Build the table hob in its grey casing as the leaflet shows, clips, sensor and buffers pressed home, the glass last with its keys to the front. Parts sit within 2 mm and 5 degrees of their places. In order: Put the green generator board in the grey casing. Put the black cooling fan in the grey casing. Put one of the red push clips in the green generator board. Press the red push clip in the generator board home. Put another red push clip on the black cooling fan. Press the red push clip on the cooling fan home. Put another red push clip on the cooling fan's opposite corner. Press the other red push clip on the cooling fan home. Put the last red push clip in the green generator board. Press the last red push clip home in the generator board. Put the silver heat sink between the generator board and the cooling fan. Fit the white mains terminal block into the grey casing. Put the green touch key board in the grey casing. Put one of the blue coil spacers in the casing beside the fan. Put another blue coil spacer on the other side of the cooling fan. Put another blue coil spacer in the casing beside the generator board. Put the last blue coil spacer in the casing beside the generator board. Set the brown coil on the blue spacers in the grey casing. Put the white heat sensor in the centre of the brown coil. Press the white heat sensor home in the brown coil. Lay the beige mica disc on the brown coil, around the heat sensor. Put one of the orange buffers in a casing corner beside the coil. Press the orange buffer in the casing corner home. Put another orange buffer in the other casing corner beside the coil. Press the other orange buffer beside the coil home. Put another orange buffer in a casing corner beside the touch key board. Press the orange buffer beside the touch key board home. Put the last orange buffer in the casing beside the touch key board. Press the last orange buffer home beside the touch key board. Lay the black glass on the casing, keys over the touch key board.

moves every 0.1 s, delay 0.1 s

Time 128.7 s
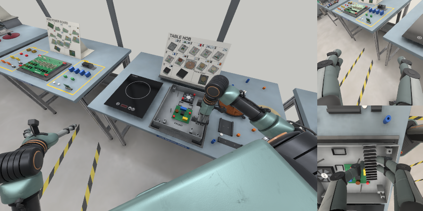C552 R558641337500600500465500406022t500481645i512520647m488521646e614599283 L391617308458559569591524534126t500575645i512426647m488426647e426629204 E478552

hold
hold
hold
hold
hold
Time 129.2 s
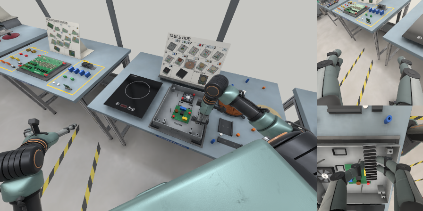C553 R558642337500600500465500406022t500481645i512520647m488521646e614599283 L391617308458559569591524534126t500575645i512426647m488426647e427629204 E478552

R500499500500502500500
R498499506500515500500
R496499512500529500500
R495499514500535500500
R495498515500536500500
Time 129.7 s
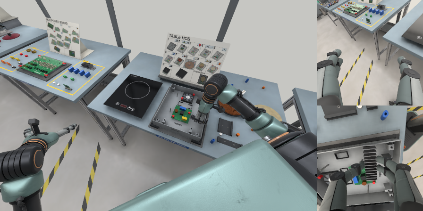C553 R557642341500600500440499420022t500481645i512520647m488521646e608605285 L391617308458559569591524534126t500575645i512426647m488426647e426629204 E478552

R496498515501536500500
R496499514501536500500
R496499514502537501500
R496499515502537502500
R496499515502536503500
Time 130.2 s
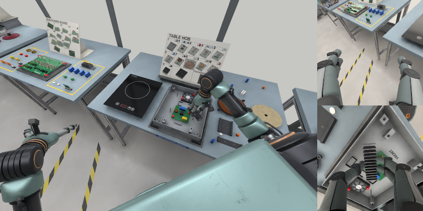C553 R555642350499600502403499476022t500481645i512520647m488521646e599610288 L391617308458559569591524534126t500575645i512426647m488426647e426629204 E478552

R496498514502535503500
R496498514502536503500
R495498515501536503500
R495499515501536502500
R496499514500536502500
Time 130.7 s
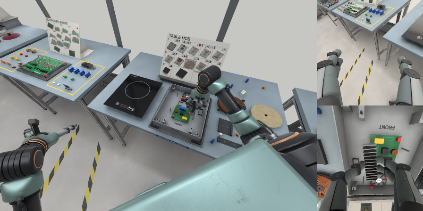C553 R553641358496600506409494542022t500481645i512520647m488521646e593613292 L391617308458559569591524534126t500575645i512426647m488426647e426629204 E478552

R496499514500536502500
R496498514500535502500
R496498514499535502500
R495499515499536502500
R495499515499536502500
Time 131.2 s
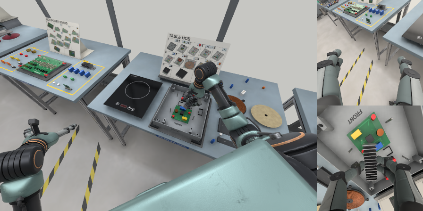C553 R550642367497600507455492589022t500481645i512520647m488521646e584614297 L391617308458559569591524534126t500575645i512426647m488426647e426629204 E478552

R495499515499536502500
R496501515498536501500t500519492i500482493m500484494
R496504514497535501500
R496512513496533500500
R497519511496527498500
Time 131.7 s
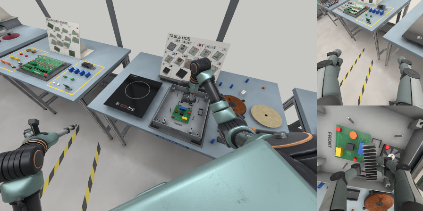C553 R548644375498600504521497598022t500481645i512520646m488521646e574613304 L391617308458559569591524534126t500575645i512426647m488426647e426629204 E478552

R498521506497515498500
R499520501499505500500
R500511499
R501503498501500500500
hold
